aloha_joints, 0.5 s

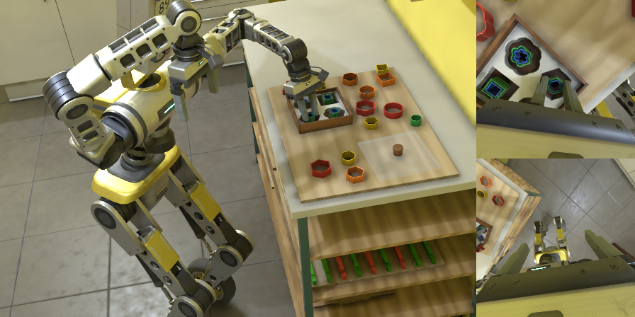R joints 161 28 -115 87 -31 107 -126, 315 -132 417, 0 0 -100, 0 -100 0, 110. L joints 122 104 -122 131 -98 80 10, 320 377 50, 24 -8 -97, -33 -94 0, 29. Torso joints 335. Base. Camera 1130 -1105 1247, -47 63 -62, 85 52 -11
[2.134, 1.815, -2.127, 2.286, -1.717, 1.398, 0.168, 0.27, 2.802, 0.482, -2.014, 1.513, -0.536, 1.874, -2.196, 1.00, 0.335, 0.000, 0.000, 0.000]

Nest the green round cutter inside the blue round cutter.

[2.148, 1.811, -2.083, 2.288, -1.680, 1.443, 0.170, 0.40, 2.802, 0.482, -2.014, 1.514, -0.536, 1.874, -2.196, 1.00, 0.335, 0.000, 0.000, 0.000]
